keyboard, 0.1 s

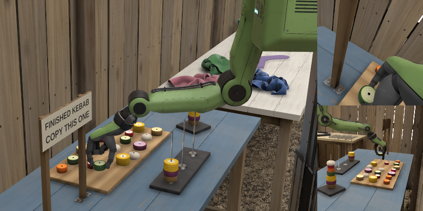R -154 729 1442, -5 98 -20, -97 0 24, 19, tips 15 22 124, 14 70 125, 7 44 69, -10 40 61. Base. Camera 802, 1 35 94, 100 -3 0

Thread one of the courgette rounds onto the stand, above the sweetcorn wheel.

> d14 r17 w1 x15
